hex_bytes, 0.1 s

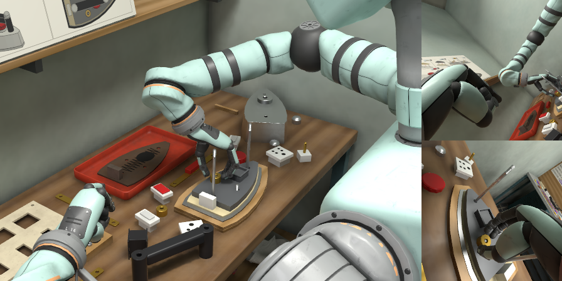R 25 600 947, 0 100 -1, 100 0 -9, 22, tips 13 22 104, 20 57 105, 5 56 105. L -134 484 665, 18 53 83, -11 85 -51, 0, tips 18 -37 67, 15 -39 104, 5 -37 62. Base. Camera 650, 1 49 87, 100 -3 0

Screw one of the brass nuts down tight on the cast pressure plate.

7FC7FD8037FA7FF7C3BAA800800800800800800800800800800800800800800800FFF800800800800800800800800800800800800
